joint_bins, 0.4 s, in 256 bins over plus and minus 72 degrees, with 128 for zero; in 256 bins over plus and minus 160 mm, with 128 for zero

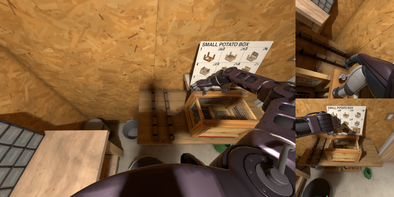R joints 75 71 -101 62 138 -56 -86, 468 -433 235, 0 0 -100, 57 82 0, 61, tips 13 2 104, 20 76 105, 5 76 105, -8 34 56, -17 33 50. Torso joints 923. Base. Head -11 54. Camera 122 -19 754, 57 -11 -81, -20 -98 0

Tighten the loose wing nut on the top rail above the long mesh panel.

130 133 126 140 123 143 147 73 128 136 128 128 117 128 128 118 128 128 128 128 128 128 128 128 128 128 128 128 128
